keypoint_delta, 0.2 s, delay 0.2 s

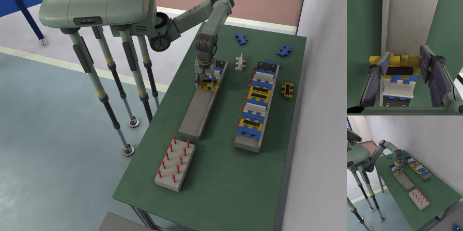R 62 936 838, 0 100 0, -98 0 21, 53. Base. Camera 1035, -8 81 58, 100 9 0

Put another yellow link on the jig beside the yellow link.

R469518479488499490511499505 B500500500
